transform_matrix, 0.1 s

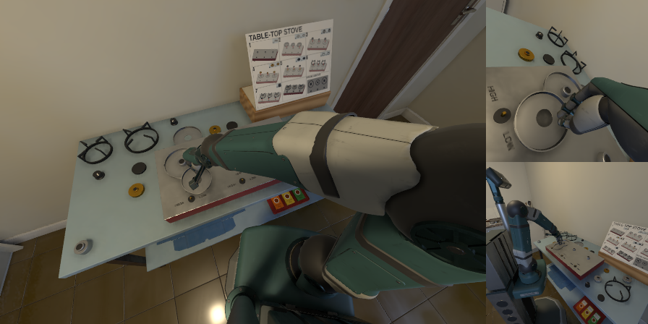R 289 379 129, 0 0 -100, 54 84 0, 0, tips 14 44 123, 22 53 125, 4 52 125. Base. Camera 9 183 658, 54 8 -84, 14 -99 0
matrix: -0.839 0.545 0.001 0.289 0.545 0.839 -0.001 0.379 -0.001 0.000 -1.000 0.129; gripper: 0.000; thumb: 0.014 0.044 0.123; index: 0.022 0.053 0.125; middle: 0.004 0.052 0.125
base: 0.000 0.000 0.000

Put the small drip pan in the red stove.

matrix: -0.837 0.547 0.002 0.289 0.547 0.837 -0.003 0.380 -0.004 -0.001 -1.000 0.119; thumb: 0.015 0.046 0.123; index: 0.021 0.051 0.124; middle: 0.004 0.050 0.125
